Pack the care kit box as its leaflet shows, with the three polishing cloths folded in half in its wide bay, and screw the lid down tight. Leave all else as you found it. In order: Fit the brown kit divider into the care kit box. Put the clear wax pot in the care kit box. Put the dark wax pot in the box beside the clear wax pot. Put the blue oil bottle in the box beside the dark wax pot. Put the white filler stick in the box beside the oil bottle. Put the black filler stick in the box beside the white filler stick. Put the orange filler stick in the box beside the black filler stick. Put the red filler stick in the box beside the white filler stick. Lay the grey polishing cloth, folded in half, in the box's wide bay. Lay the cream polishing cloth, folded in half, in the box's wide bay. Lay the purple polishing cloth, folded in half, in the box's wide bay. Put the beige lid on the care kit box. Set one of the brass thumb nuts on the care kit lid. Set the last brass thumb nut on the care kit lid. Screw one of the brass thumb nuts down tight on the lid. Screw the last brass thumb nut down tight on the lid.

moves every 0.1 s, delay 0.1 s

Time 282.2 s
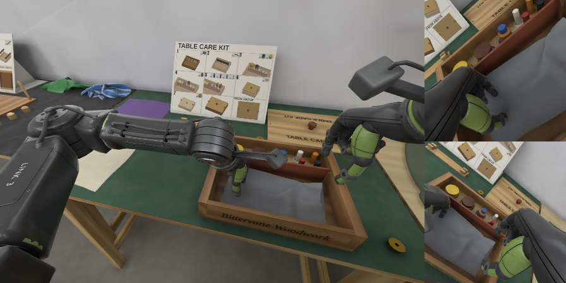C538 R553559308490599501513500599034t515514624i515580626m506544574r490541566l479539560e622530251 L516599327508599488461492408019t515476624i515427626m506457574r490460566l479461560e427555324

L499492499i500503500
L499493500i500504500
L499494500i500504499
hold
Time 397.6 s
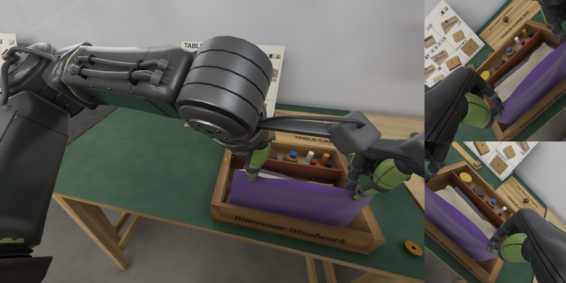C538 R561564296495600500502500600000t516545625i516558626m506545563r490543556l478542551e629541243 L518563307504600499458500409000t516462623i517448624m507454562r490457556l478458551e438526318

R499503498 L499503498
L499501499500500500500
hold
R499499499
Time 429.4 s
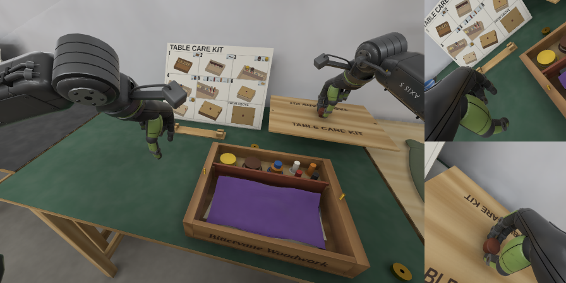C540 R596572377500600501521499598021t515526624i524563625m505561625r490543556l478542551e607545282 L478567327500600500478500402030t515484625i515422625m506456574r490460566l478461560e399538295

R495494477
R495494475501499500500
R494494475
R493494476500498501500t501531488m500483491
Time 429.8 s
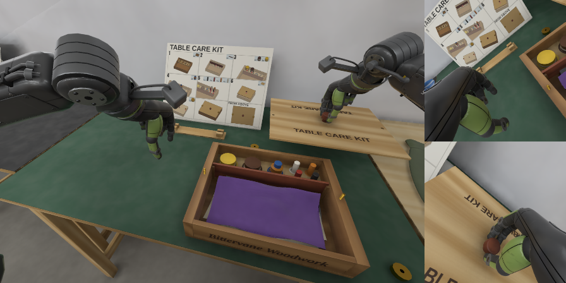C540 R594570368500600502520498598021t515526624i524563625m505561625r490543556l478542551e616545276 L478567328500600500478500402030t515484625i515422625m506456574r490460566l478461560e399538295

R491494477
R489495477
R487496478500499500500
R485497479
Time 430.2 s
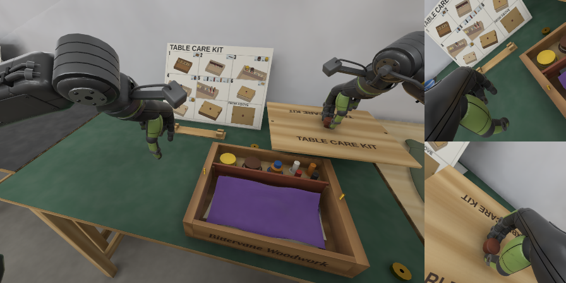C539 R586566358500600502519498598021t514526624i525562625m507561625r490543556l478542551e618542270 L475564328500600500478500403030t515484625i515422625m506456574r490460566l478461560e395535296

R484498481
R482498482
R482497483
R481497484
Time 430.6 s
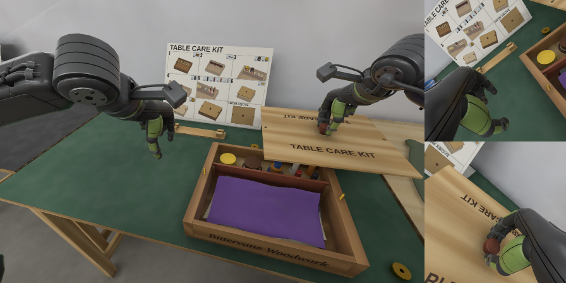C539 R579565350500600502518498598021t514526624i525562625m507561625r490543556l478542551e620542267 L475564328500600500478500403030t515484625i515422625m506456574r490460566l478461560e396535296

R481498484t503531488i497486495
R480498484
R480498484
R481498484
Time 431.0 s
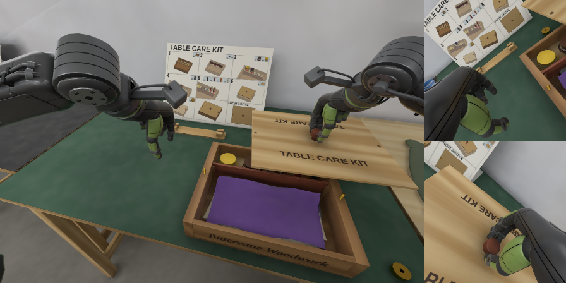C539 R571565343500600502518498598021t515526624i525562625m507561625r490543556l478542551e620541267 L475564328500600500478500403030t515484625i515422625m506456574r490460566l478461560e396535296

R481498483
R481498483
R480498483
R480498484
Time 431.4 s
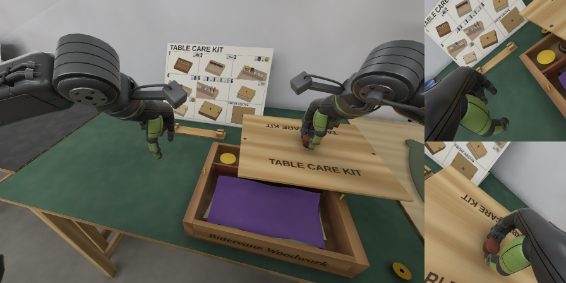C539 R562565336500600502518498598021t515526624i525562625m507561625r490543556l478542551e619540268 L475564328500600500478500403030t515484625i515422625m506456574r490460566l478461560e396535296

R481498484
R481498484t504531488
R481498484
R481498483
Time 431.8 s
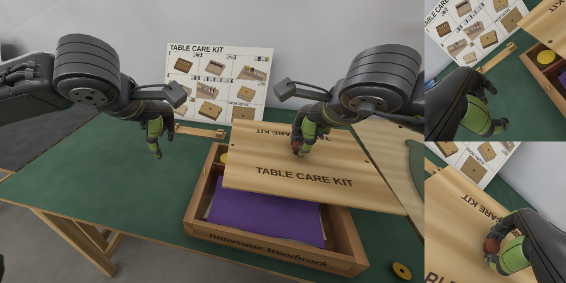C539 R554565329500600502518498598021t515526624i525562625m507561625r490543556l478542551e617538270 L475564328500600500478500403030t515484625i515422625m506456574r490460566l478461560e396535296

R481498483
R481499484
R482500485
R484501486
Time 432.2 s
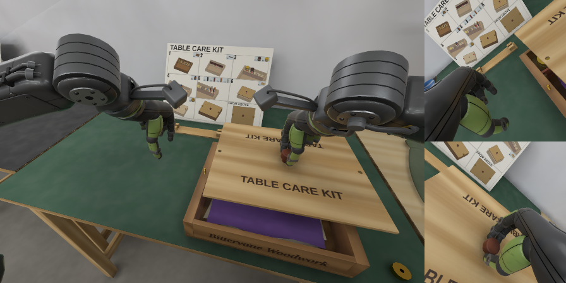C539 R545566322500600502518498598021t516526624i525563625m507561625r490543556l478542551e613536274 L475564328500600500478500403030t515484625i515422625m506456574r490460566l478461560e396535297

R487503488
R489504490
R490504491
R492504492e495496503
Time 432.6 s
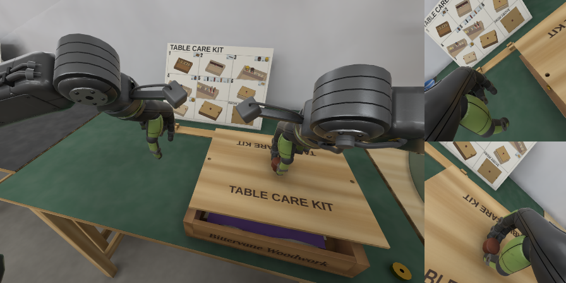C539 R539568317500600502518498598021t516526624i525563625m507561625r490543556l478542551e609535277 L475564328500600500478500403030t515484625i515422625m506456574r490460566l478461560e396535297

R494503494e497494501
R496501495e498492499
R498501496e499492498
Ri497487495m498482490
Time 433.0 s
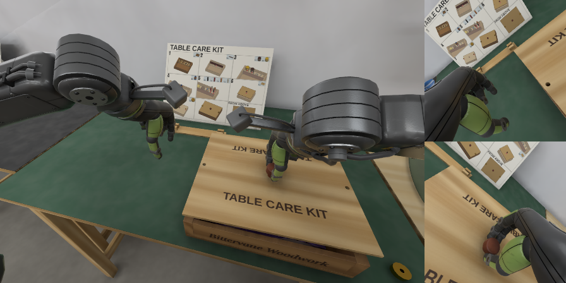C539 R537570315500600502518498598021t516526624i525563625m507561625r490543556l478542551e608533277 L475564328500600500478500403030t515484625i515422625m506456574r490460566l478461560e396535297

R500498499
R500498499
hold
hold
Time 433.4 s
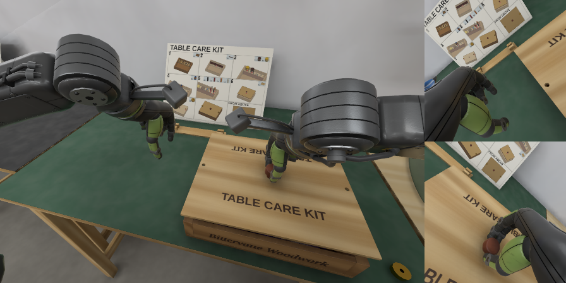C539 R536570315500600502518499598021t516526624i524563625m508561625r490543556l478542551e608532277 L475564328500600500478500403030t515484625i515422625m506456574r490460566l478461560e396535297

R501499499
R501500499500501500500
R501500499
R501500499
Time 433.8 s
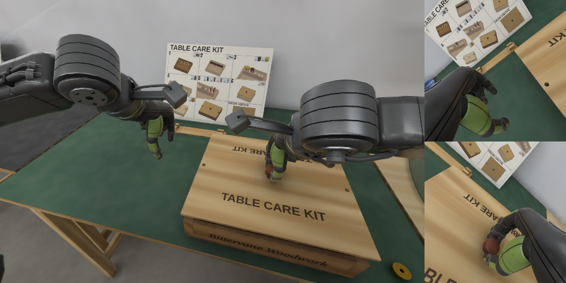C539 R536570315500600501519499598021t516526624i524563625m508561625r490543556l478542551e608532277 L475564328500600500478500403030t515484625i515422625m506456574r490460566l478461560e396535297

R501501499
R501501499500501500500
R501500499
hold
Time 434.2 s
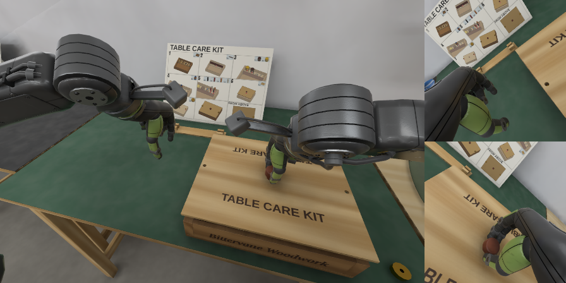C539 R537571315500600501520499598021t517526624i524563625m508561625r490543556l478542551e608532277 L475564328500600500478500403030t515484625i515422625m506456574r490460566l478461560e396535297

R500499499
hold
hold
R501498499
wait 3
Rt501532488i497488496
hold
R501499499500500501500
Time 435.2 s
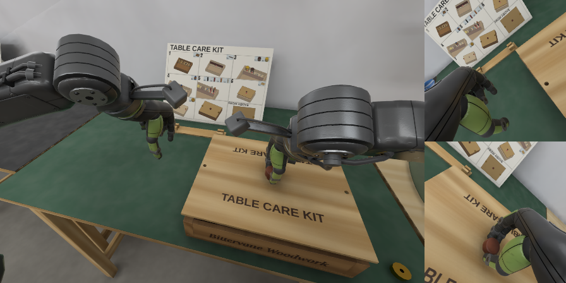C539 R537572315500600501520499598021t516526624i524563625m508561625r490543556l478542551e608533278 L475564328500600500478500403030t515484625i515422625m506456574r490460566l478461560e396535297

hold
hold
hold
hold
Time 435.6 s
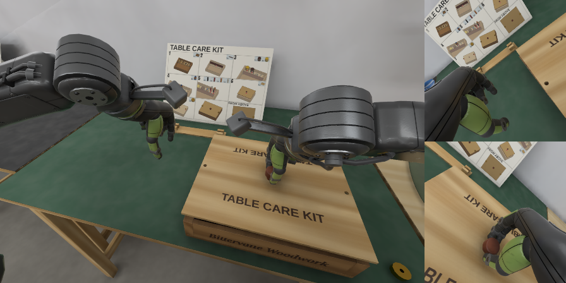C539 R537572315499600501520499598021t516526624i524563625m508561625r490543556l478542551e608533277 L475564328500600500478500403030t515484625i515422625m506456574r490460566l478461560e396535297

hold
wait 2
R500499499500499500500
hold
hold
